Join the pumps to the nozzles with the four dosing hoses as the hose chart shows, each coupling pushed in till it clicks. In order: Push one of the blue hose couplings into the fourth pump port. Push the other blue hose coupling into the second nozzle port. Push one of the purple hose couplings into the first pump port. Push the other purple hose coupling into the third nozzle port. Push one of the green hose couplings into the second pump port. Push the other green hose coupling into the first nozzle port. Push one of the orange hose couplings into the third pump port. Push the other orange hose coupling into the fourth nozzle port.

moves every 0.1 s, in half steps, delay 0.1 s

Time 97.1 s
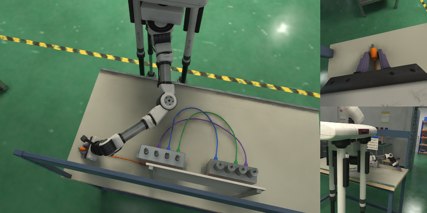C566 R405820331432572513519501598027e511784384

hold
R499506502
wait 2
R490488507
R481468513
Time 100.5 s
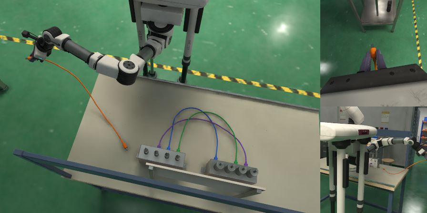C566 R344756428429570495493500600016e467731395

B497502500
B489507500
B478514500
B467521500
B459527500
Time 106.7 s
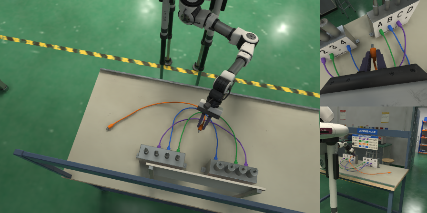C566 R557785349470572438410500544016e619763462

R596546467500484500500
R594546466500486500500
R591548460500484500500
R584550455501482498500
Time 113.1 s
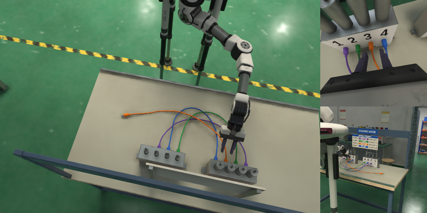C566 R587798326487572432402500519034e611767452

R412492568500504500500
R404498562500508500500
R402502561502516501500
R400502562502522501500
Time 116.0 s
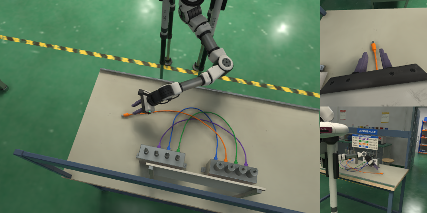C566 R469807382428569489485500599034e587780436

R459536493
R455542493
R468540494
R484536497500500500500
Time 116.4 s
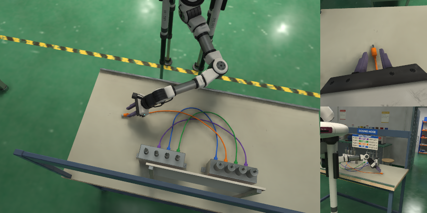C566 R460815381428569489485500599034e580782433

R492530499
R496524500
R498514499
hold
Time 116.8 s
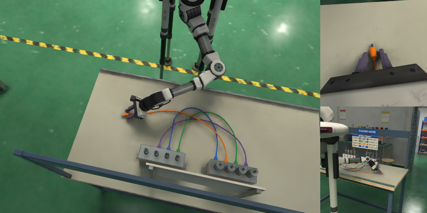C566 R459821380428569489485500599034e578785433

hold
R500502500500500500466
hold
hold
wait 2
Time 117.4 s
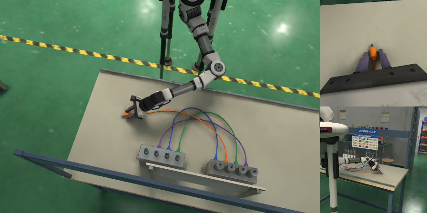C566 R459821380428569489485500599023e578785433

hold
hold
hold
R503486499500498500500
R506466496502492501500
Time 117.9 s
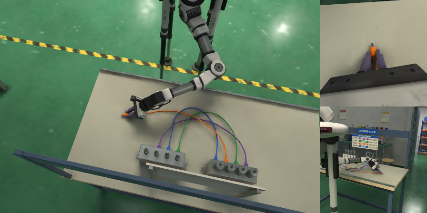C566 R459821380428569489485500599016e578785433

R509450491500482500500
R512444488500474500500
R517450486500470500500
R526458481500466500500
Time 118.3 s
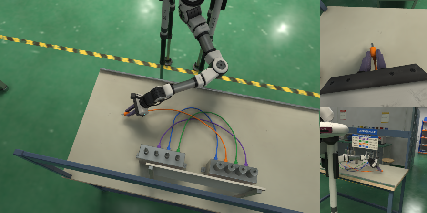C566 R461812379430569480473500596016e581779433

R536470474500464500500
R543480469502464501500
R551490466502464501500
R554494463500464500500
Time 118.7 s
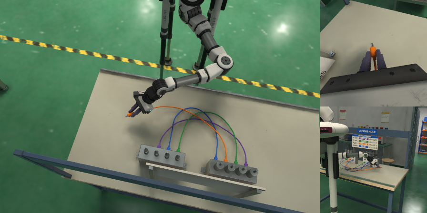C566 R468805373437568463449500586016e586773434

R556496464501466498500
R556498464501464498500
R558498465500464500500
R558498465500464500500
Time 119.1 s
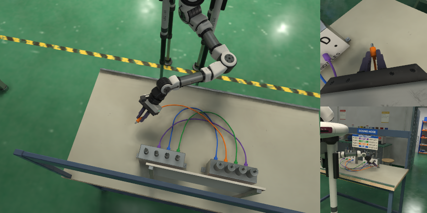C566 R480804365450569448428500569016e590771436

R554498463500464500500
R548502462501464498500
R539508458501464498500
R527512455500466500500
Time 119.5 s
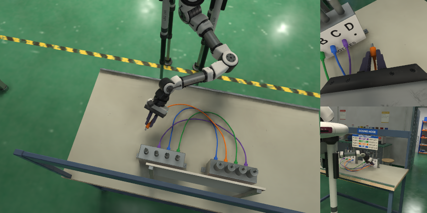C566 R492803357466569436412500547016e591772437

R512516453500468500500
R501520454501472498500
R496518461501480498500
R496514470500488500500
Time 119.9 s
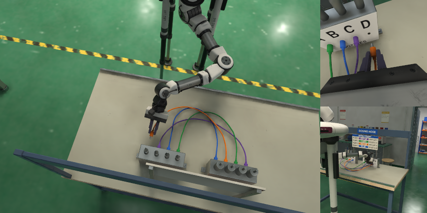C566 R495806348482569430403500525016e584773433

R497508483
R498502495
hold
hold
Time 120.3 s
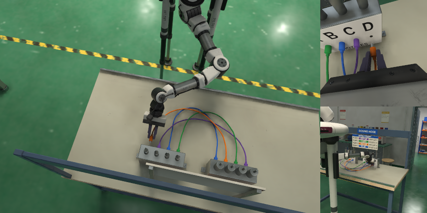C566 R495808343485569429402500520016e580774431

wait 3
R496500485
R493500473
R491500472
R493500477
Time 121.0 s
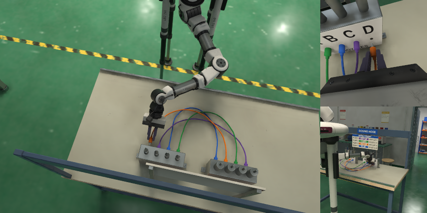C566 R494808340485569429402500520016e578774431

R496500480
R497500481
R495500482
R496500480
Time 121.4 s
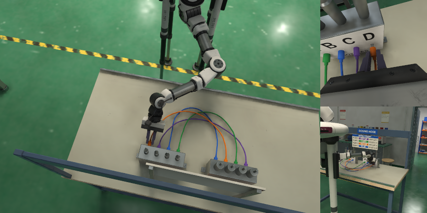C566 R493808336485569429402500520016e575773429

R495500478
R495500476
hold
hold
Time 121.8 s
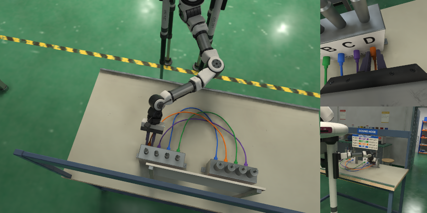C566 R492808333486570430402500520016e572773428

R500500496
R501498503
R500498504
R500498504
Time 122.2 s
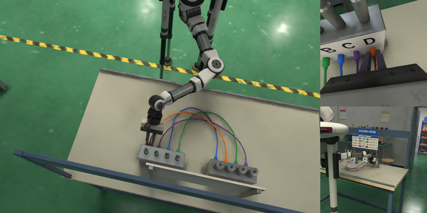C566 R492808333486569429402500520016e573773429

hold
hold
R499500502500500500518
R498500499
hold
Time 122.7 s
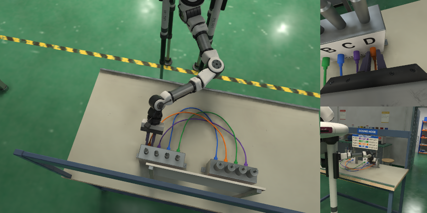C566 R492808333485569429402500520016e573773429

hold
hold
hold
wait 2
R503488512e512490503
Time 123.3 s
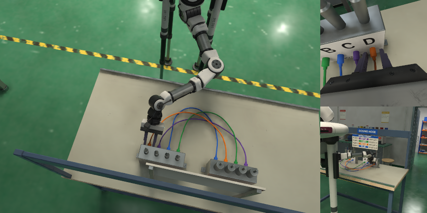C566 R492808333485569429402500520034e573773429

R507472527500500500503e524480506
R510452542
R512440551500500500518
R512428556
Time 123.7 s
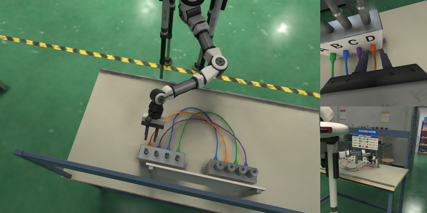C566 R494801340485569429402500520034e577770430

R512422556500500500530
R510424551
R510430542500500500514
R507446529
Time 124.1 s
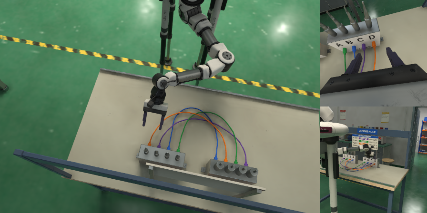C566 R496785351485568428402500520078e584762432

R504464520
R502482510
hold
hold
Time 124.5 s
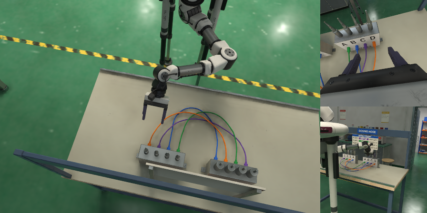C566 R497778355485568428402500520080e586758433

hold
hold
hold
hold
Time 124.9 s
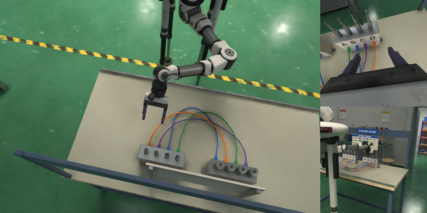C566 R497778355485568428402500520080e586758433

hold
hold
hold
hold
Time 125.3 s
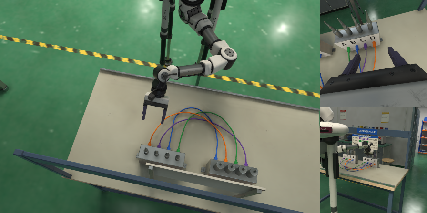C566 R497778355485568428402500520080e586758433

done
